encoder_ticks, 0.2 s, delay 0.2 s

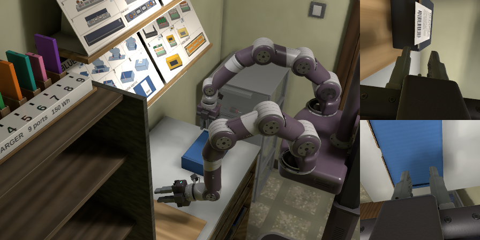R joints -21 46 19 74 -1 39 -69, 516 -18 170, 4 1 -100, 100 0 4, 30. L joints 30 55 46 82 -14 -73 76, 527 398 112, 91 26 -33, 37 -14 92, 30. Torso joints 807. Base. Camera -89 1360 1347, 38 -70 -60, -88 -47 -1
1811,2573,2259,2894,2040,2489,1265,30,2391,2670,2571,2978,1888,1214,2908,30,807,0,0,2048

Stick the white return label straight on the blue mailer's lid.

1814,2573,2260,2895,2042,2489,1261,30,2568,2902,2452,2737,1507,1181,3134,30,807,0,0,2048
